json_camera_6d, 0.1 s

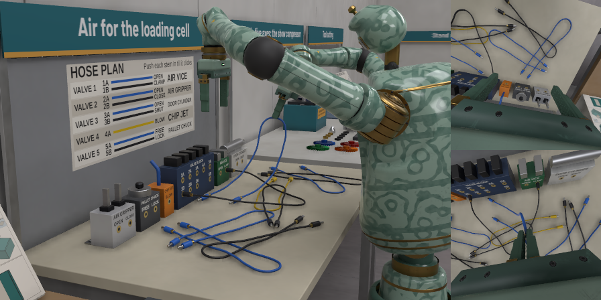R 176 -122 1900, -36 89 29, 32 -18 93, 5. L -28 -121 1466, 1 98 20, -40 18 -90, 110. Base. Camera 532, 0 -98 -20
{"right": {"position": [0.176, -0.122, 1.900], "rotation": [-0.879, -0.425, 0.218, 0.317, -0.178, 0.932], "gripper": 0.005}, "left": {"position": [-0.028, -0.121, 1.466], "rotation": [0.918, 0.074, -0.389, -0.396, 0.184, -0.900], "gripper": 0.110}, "base": [0.000, 0.000, 0.000]}

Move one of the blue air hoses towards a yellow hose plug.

{"right": {"position": [0.207, -0.093, 1.930], "rotation": [-0.887, -0.406, 0.222, 0.317, -0.185, 0.930], "gripper": 0.000}, "left": {"position": [-0.028, -0.121, 1.466], "rotation": [0.918, 0.075, -0.388, -0.395, 0.183, -0.900], "gripper": 0.110}, "base": [0.000, 0.000, 0.000]}
